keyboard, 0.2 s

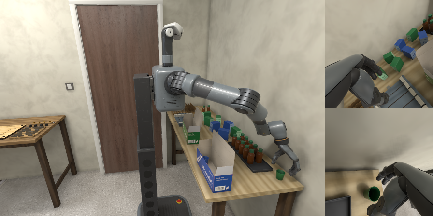R 632 610 753, -26 97 4, 76 23 -61, 66, tips 16 5 124, 27 88 125, 6 88 125, -16 89 121. L 218 387 1527, 0 100 0, -100 0 -3, 46, tips 17 -15 123, 26 -78 125, 6 -77 124, -15 -78 121. Base. Camera 1535, -1 32 95, 100 3 0

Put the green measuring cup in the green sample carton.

R> a4 f13 s7 x18 thumb 0 11 0 index -1 -10 0 middle 0 -11 0 ring 1 -11 0
